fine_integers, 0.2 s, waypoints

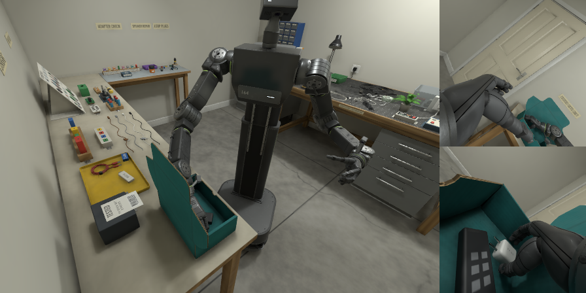R 663 -38 28, 27 12 -96, 45 86 23, 47, tips 12 9 105, 20 69 106, 5 69 105, -8 34 53, -18 34 48. L 345 345 193, 42 -90 11, -91 -42 4, 81, tips 13 10 103, 18 -89 104, 3 -89 105, -11 -90 102, -24 -88 86. Base. Camera 1003 146 627, -78 -28 -57, -37 93 4
66251,-3778,2808,7257,28052,2712,4740,1244,920,10479,1975,6917,10572,534,6924,10524,-820,3415,5348,-1846,3366,4826,34511,34474,19266,14310,-8768,15610,8060,1262,1029,10332,1775,-8899,10427,331,-8948,10526,-1057,-9014,10208,-2364,-8787,8575,0,0,0

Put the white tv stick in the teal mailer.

64071,-6148,10458,7151,28080,2742,4815,1252,844,10479,2057,6960,10570,530,6937,10522,-819,3394,5500,-1800,3314,4940,34514,34478,19263,14313,-8780,15620,8060,1262,1028,10332,1775,-8898,10428,331,-8947,10526,-1057,-9014,10208,-2364,-8786,8575,-1,-7,2
